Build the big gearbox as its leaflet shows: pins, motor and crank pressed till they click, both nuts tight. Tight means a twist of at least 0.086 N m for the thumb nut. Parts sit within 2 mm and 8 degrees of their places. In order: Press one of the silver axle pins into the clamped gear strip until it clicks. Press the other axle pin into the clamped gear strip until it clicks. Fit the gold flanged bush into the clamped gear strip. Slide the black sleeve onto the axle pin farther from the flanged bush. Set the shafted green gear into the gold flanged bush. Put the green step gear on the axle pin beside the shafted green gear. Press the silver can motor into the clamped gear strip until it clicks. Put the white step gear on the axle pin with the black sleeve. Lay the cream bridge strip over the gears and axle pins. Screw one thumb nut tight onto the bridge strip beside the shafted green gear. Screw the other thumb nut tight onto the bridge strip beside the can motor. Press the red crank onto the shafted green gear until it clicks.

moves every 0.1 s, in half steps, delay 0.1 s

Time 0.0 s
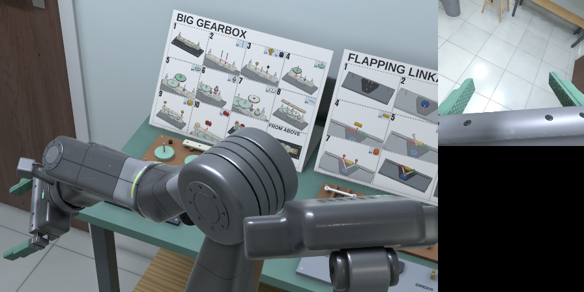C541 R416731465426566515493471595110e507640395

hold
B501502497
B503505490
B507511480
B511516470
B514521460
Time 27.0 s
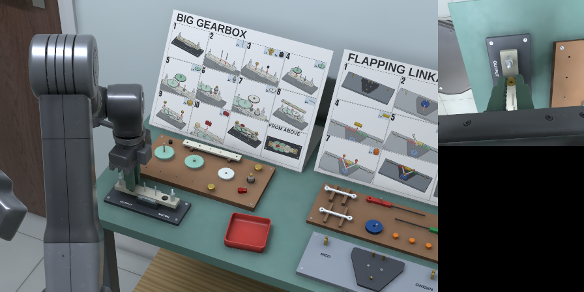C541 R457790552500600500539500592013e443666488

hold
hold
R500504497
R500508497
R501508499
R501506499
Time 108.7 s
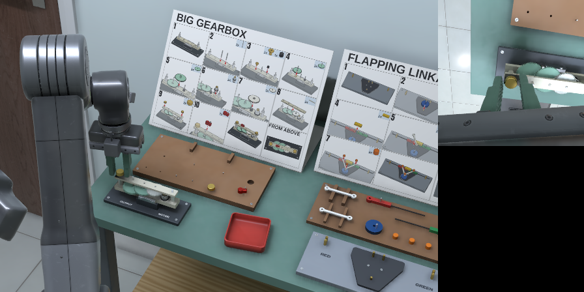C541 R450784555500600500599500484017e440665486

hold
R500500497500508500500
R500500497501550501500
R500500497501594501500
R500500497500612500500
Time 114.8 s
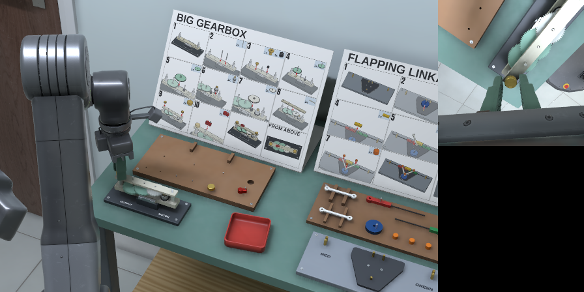C541 R450785555500600499553500415024e440665486

R500498497500384500500
R501498499501392501476
R501498499501434501500
R500498497500478500500
R500500497500496500500
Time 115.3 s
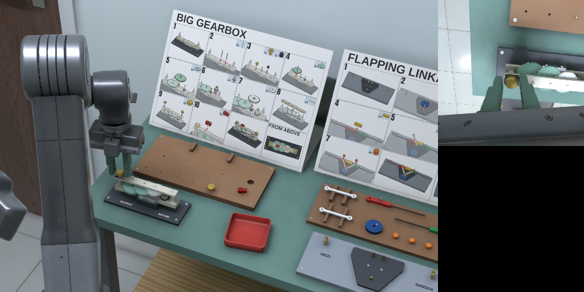C541 R450784555500600500599500483024e440665486

hold
hold
R500500497500508500500
R500500497500550500500
R500500497500594500500
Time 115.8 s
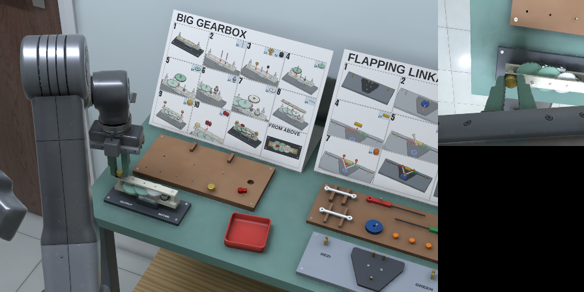C541 R450784555500600500595500468017e440665486

R500500497500612500500
R500500497500614500500
R500500497500616500500
R500500497500616500500
R500500497501616499500
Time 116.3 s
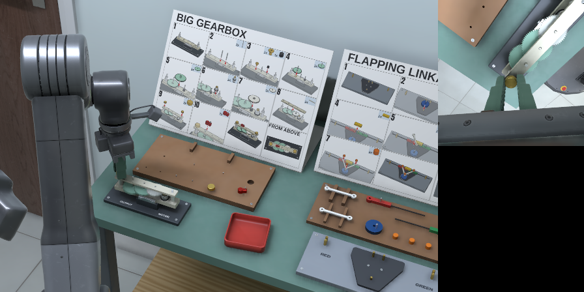C541 R450784555500600500516500401017e440665486

R500500497501616499500
R500500497500616500500
R500500497500616500500
R500500497501616501500
R500500497501616501500
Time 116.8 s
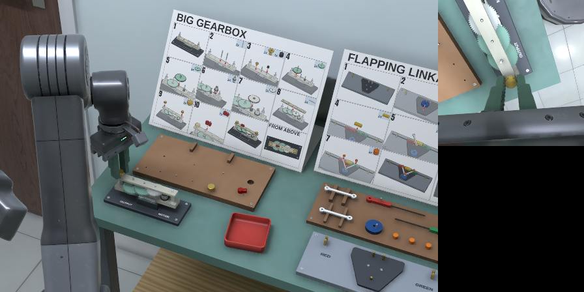C541 R450784555500600500418500442017e440665486

R500500497500616500500
R500500497500616500500
R500498497500616500500
R500498497500616500500
R500498497500616500500
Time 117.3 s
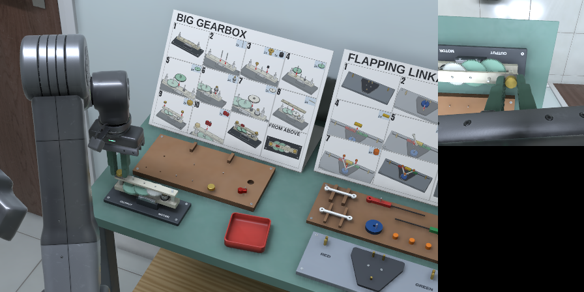C541 R450784555500600500412500547017e440665486

R500498497500616500500
R500498497500616500500
R500498497500616500500
R500498497500616500500
R500498497500616500500
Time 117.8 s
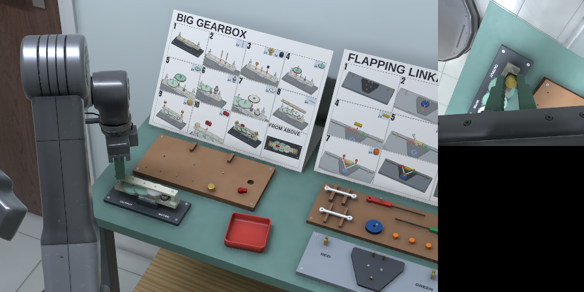C541 R450784555500600500503500600017e440665486

R500498497500616500500
R500498497500616500500
R500498497501616499500
R500498497501608499500
R500498497500566500500
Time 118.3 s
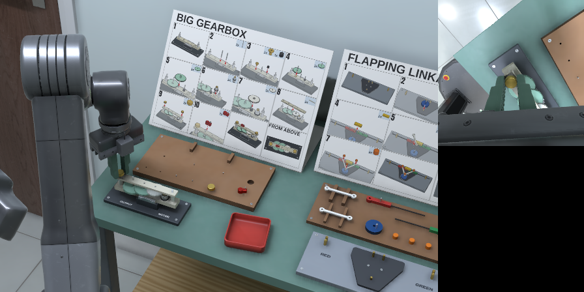C541 R450785555500600500585500552017e440665486

R500498497500522500500
hold
hold
R500498497500500500510
R500498497500500500507
hold
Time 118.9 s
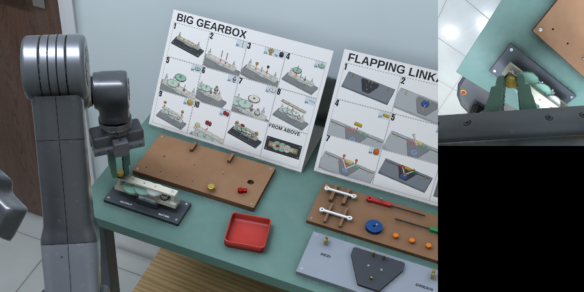C541 R450785555500600500594500534021e440665486

hold
R500498500500492500500
R500498500500452500500
R501500499501408501500
R500500497501388501500
